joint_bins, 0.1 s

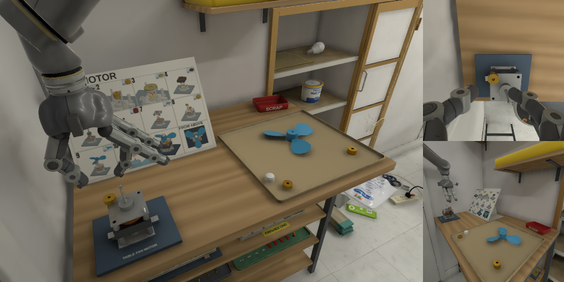R joints -61 71 -35 54 16 76 101, 574 520 169, 0 0 -100, -4 -100 0, 48, tips 0 -37 176, 30 124 157, 0 34 178, -30 124 158. Torso joints 903. Base. Camera 117 463 488, 78 -32 -55, -41 -91 -5

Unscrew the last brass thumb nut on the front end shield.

128 131 129 128 130 125 128 47 128 131 128 128 128 128 128 125 128 128 128 128 128 128 128 128
